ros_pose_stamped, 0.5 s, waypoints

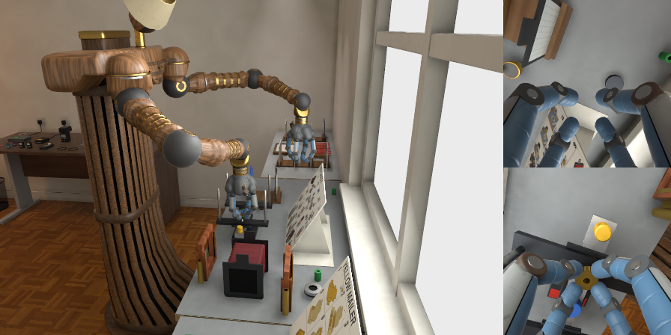R 473 -186 128, 0 0 -100, -91 43 0, 23, tips 0 -21 177, 21 0 177, 0 21 177, -22 0 177. L 698 217 238, 0 -1 -100, 33 95 -1, 38, tips 0 29 179, 29 0 179, 0 -29 179, -29 0 179. Base. Camera 728 -1551 835, -14 93 -34, 99 14 -2
right_pose: {position: {x: 0.4726, y: -0.1861, z: 0.1275}, orientation: {x: -0.536, y: 0.844, z: 0.000, w: 0.002}}
right_gripper: {position: 0.0229}
right_thumb: {thumb_x: 0.0000, thumb_y: -0.0215, thumb_z: 0.1770}
right_index: {index_x: 0.0207, index_y: 0.0000, index_z: 0.1773}
right_middle: {middle_x: -0.0004, middle_y: 0.0210, middle_z: 0.1774}
right_ring: {ring_x: -0.0218, ring_y: -0.0004, ring_z: 0.1773}
left_pose: {position: {x: 0.6976, y: 0.2169, z: 0.2376}, orientation: {x: -0.165, y: -0.986, z: 0.003, w: 0.001}}
left_gripper: {position: 0.0379}
left_thumb: {thumb_x: 0.0000, thumb_y: 0.0288, thumb_z: 0.1790}
left_index: {index_x: 0.0287, index_y: -0.0001, index_z: 0.1785}
left_middle: {middle_x: 0.0001, middle_y: -0.0287, middle_z: 0.1785}
left_ring: {ring_x: -0.0292, ring_y: -0.0001, ring_z: 0.1788}
base: {forward: 0.0000, left: 0.0000, turn_left: 0.000}

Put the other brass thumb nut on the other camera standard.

right_pose: {position: {x: 0.4726, y: -0.1861, z: 0.1155}, orientation: {x: -0.535, y: 0.845, z: 0.001, w: 0.003}}
right_gripper: {position: 0.0079}
right_thumb: {thumb_x: 0.0000, thumb_y: -0.0094, thumb_z: 0.1700}
right_index: {index_x: 0.0047, index_y: -0.0020, index_z: 0.1683}
right_middle: {middle_x: -0.0001, middle_y: 0.0031, middle_z: 0.1674}
right_ring: {ring_x: -0.0038, ring_y: 0.0016, ring_z: 0.1673}
left_pose: {position: {x: 0.6975, y: 0.2165, z: 0.2378}, orientation: {x: -0.165, y: -0.986, z: 0.003, w: 0.001}}
left_gripper: {position: 0.0384}
left_thumb: {thumb_x: 0.0000, thumb_y: 0.0291, thumb_z: 0.1794}
left_index: {index_x: 0.0287, index_y: -0.0001, index_z: 0.1784}
left_middle: {middle_x: 0.0001, middle_y: -0.0287, middle_z: 0.1784}
left_ring: {ring_x: -0.0292, ring_y: 0.0000, ring_z: 0.1787}
base: {forward: 0.0000, left: -0.0002, turn_left: -0.001}
